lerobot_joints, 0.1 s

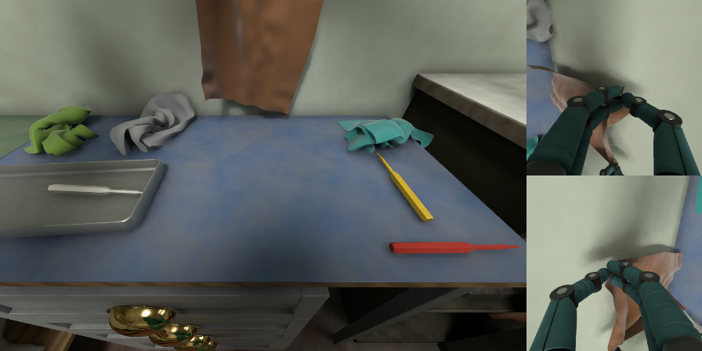R joints 97 51 -65 102 51 -81 -108, 616 -103 1171, 81 0 -59, -59 0 -81, 0, tips 0 -15 144, 12 -2 146, -12 1 145. L joints 133 53 -114 104 65 -54 -87, 608 103 1173, 81 0 -58, 58 0 81, 0, tips 0 19 144, 12 2 145, -12 4 144. Torso joints 487. Base. Head 0 43. Camera 191 0 1049, 73 0 -68, 0 -100 0
{"right_j1.pos": 97.3, "right_j2.pos": 51.4, "right_j3.pos": -65.0, "right_j4.pos": 101.6, "right_j5.pos": 50.7, "right_j6.pos": -81.1, "right_j7.pos": -107.6, "right_grip.pos": 0, "right_thumb_x.pos": 0.0, "right_thumb_y.pos": -14.6, "right_thumb_z.pos": 144.0, "right_index_x.pos": 11.5, "right_index_y.pos": -2.1, "right_index_z.pos": 145.8, "right_middle_x.pos": -11.5, "right_middle_y.pos": 0.6, "right_middle_z.pos": 145.4, "left_j1.pos": 132.8, "left_j2.pos": 52.5, "left_j3.pos": -113.8, "left_j4.pos": 103.9, "left_j5.pos": 65.0, "left_j6.pos": -53.6, "left_j7.pos": -87.1, "left_grip.pos": 0, "left_thumb_x.pos": 0.0, "left_thumb_y.pos": 18.7, "left_thumb_z.pos": 144.3, "left_index_x.pos": 11.5, "left_index_y.pos": 2.0, "left_index_z.pos": 144.6, "left_middle_x.pos": -11.5, "left_middle_y.pos": 4.4, "left_middle_z.pos": 144.4, "t1.pos": 486.9, "forward.pos": 0.0, "left.pos": 0.0, "turn_left.pos": 0.0, "pan.pos": 0.1, "tilt.pos": 42.9}

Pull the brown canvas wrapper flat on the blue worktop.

{"right_j1.pos": 97.7, "right_j2.pos": 51.4, "right_j3.pos": -65.0, "right_j4.pos": 100.8, "right_j5.pos": 49.8, "right_j6.pos": -80.5, "right_j7.pos": -108.0, "right_grip.pos": 0, "right_thumb_x.pos": 0.0, "right_thumb_y.pos": 2.3, "right_thumb_z.pos": 136.2, "right_index_x.pos": 11.5, "right_index_y.pos": -16.3, "right_index_z.pos": 137.7, "right_middle_x.pos": -11.5, "right_middle_y.pos": -12.7, "right_middle_z.pos": 138.2, "left_j1.pos": 133.8, "left_j2.pos": 52.1, "left_j3.pos": -114.8, "left_j4.pos": 102.8, "left_j5.pos": 64.4, "left_j6.pos": -52.6, "left_j7.pos": -86.7, "left_grip.pos": 0, "left_thumb_x.pos": 0.0, "left_thumb_y.pos": 0.6, "left_thumb_z.pos": 136.3, "left_index_x.pos": 11.5, "left_index_y.pos": 13.2, "left_index_z.pos": 138.9, "left_middle_x.pos": -11.5, "left_middle_y.pos": 16.0, "left_middle_z.pos": 137.9, "t1.pos": 486.4, "forward.pos": 0.0, "left.pos": 0.0, "turn_left.pos": 0.0, "pan.pos": 0.2, "tilt.pos": 42.9}
